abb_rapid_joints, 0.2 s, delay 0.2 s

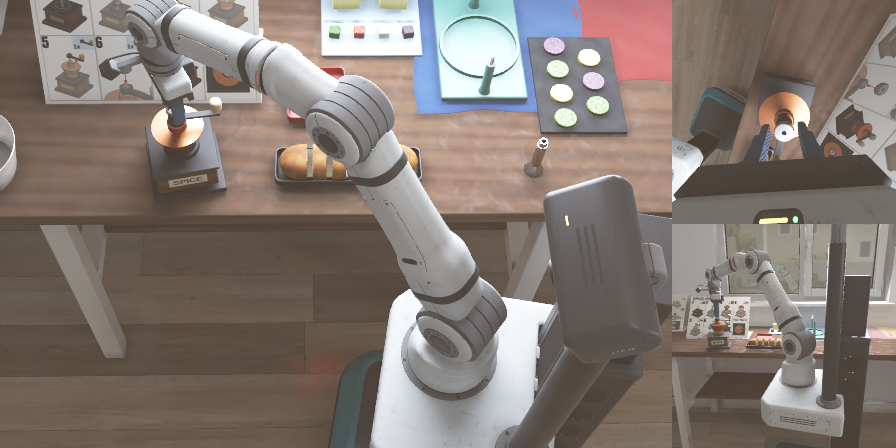R joints 28 30 74 0 76 114, 591 -283 192, 0 0 -100, 61 -79 0, 38. Torso joints 355. Base. Camera 185 652 1533, 6 -49 -87, -99 -16 2
MoveAbsJ [28.1,30.4,74.0,0.1,75.9,114.0], vmax, fine, tool0;
g_MoveTo 38.4;
Set_torso [355.0];
Set_base [0.0,0.0,0.0];

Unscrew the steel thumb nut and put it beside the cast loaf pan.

MoveAbsJ [28.1,30.4,74.0,0.1,75.9,114.1], vmax, fine, tool0;
g_MoveTo 0.4;
